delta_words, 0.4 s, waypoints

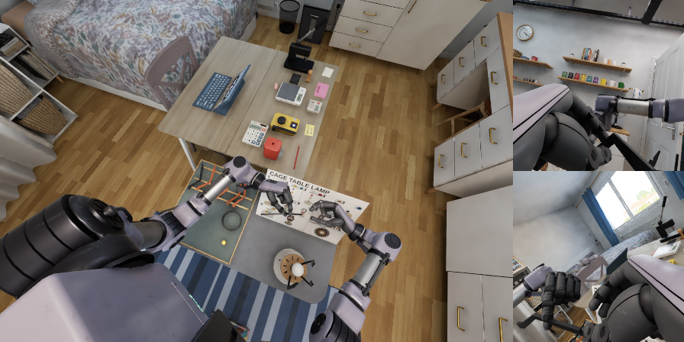R 208 706 129, -97 25 4, 0 -16 99, 15, tips 15 32 124, 22 62 125, 5 61 125, -11 40 66, -27 38 60. L 110 688 132, 43 38 -82, -80 58 -16, 0, tips 15 -38 124, 21 -57 125, 5 -45 63, -12 -43 56, -28 -40 50. Base. Head 44 67. Camera 1008, 0 92 39, 100 0 0

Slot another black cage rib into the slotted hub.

R left 50 down 13 away 2 tipnear 2 ccw 2 tipleft 4t500501500i500498500m500499500r500500500l500500500 L right 0t502488496i499513495m500500500r500500500l500500500 B500500500
